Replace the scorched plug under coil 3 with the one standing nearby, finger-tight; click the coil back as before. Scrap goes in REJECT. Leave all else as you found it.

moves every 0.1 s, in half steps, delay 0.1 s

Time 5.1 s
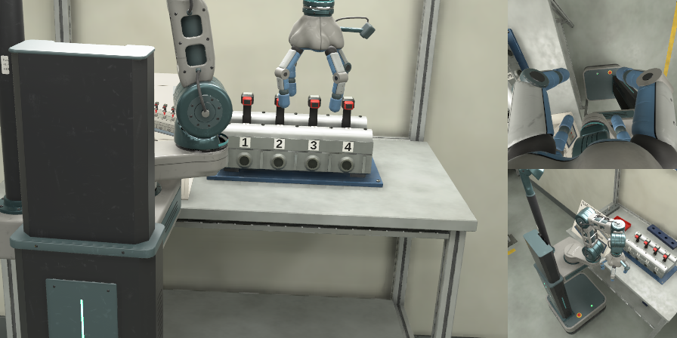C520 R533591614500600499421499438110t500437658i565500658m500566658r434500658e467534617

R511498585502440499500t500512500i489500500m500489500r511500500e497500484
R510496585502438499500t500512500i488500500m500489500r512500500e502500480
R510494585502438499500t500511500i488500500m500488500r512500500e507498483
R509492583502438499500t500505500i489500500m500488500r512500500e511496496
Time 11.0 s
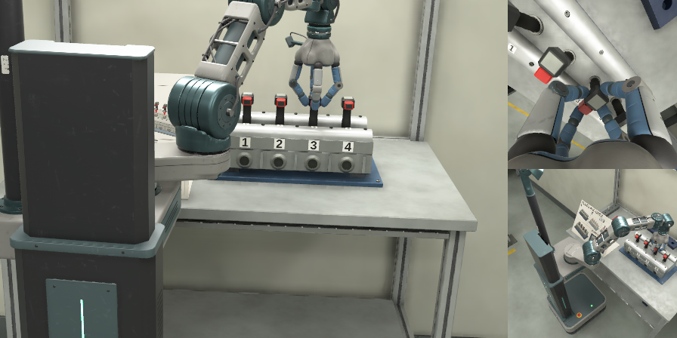C520 R543618713500600500600500498025t500479657i531500657m500523657r467500657e504551653

R500482500
R500466500
R500448500
R498434501
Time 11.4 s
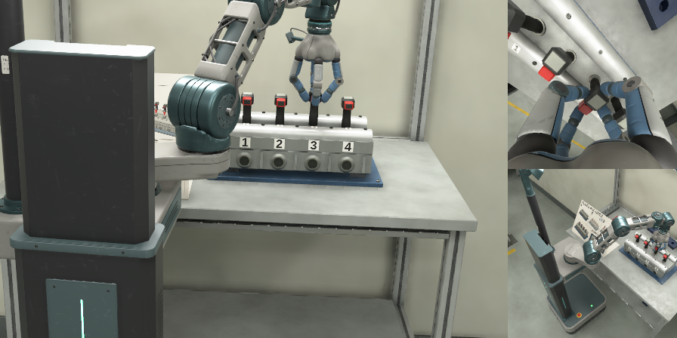C520 R543614713500600500600500498025t500479657i531500657m500523657r467500657e503550653

R499432498
R498438494
R499458479
R499484458
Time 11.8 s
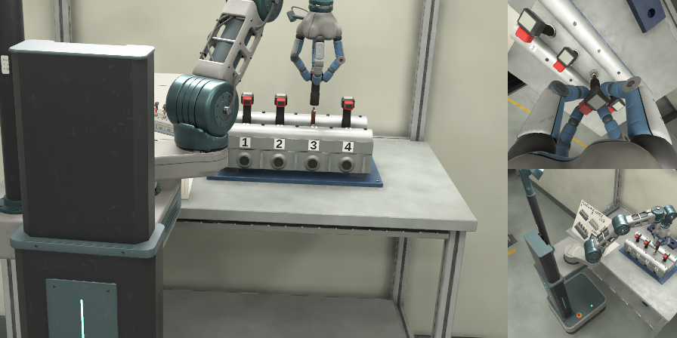C520 R543601713500600500600500498025t500479657i531500657m500523657r467500657e502549654

R498512437e481466443
R497536421e474460429
R496552411
R497558404
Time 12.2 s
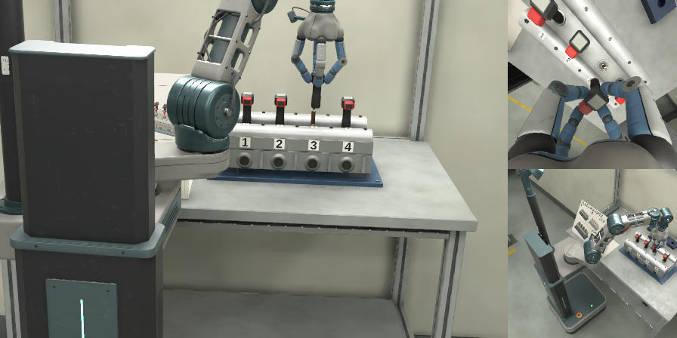C520 R543603701500600500600500498025t500479657i531500657m500523657r467500657e499543643

R499560403
R499560408
R500564411
R502572417
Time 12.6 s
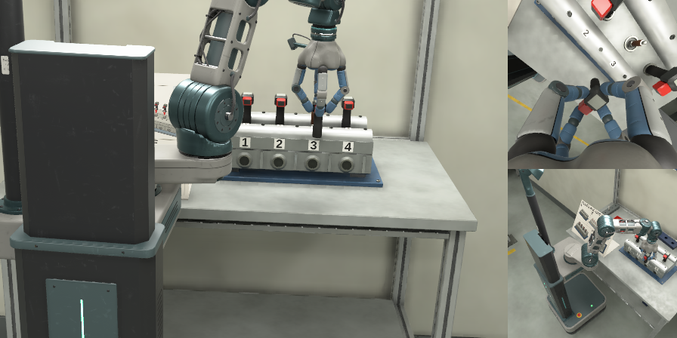C520 R543616680500600500600500498025t500479657i531500657m500523657r467500657e496538627

R502582436
R503594457
R501590477
R499572490
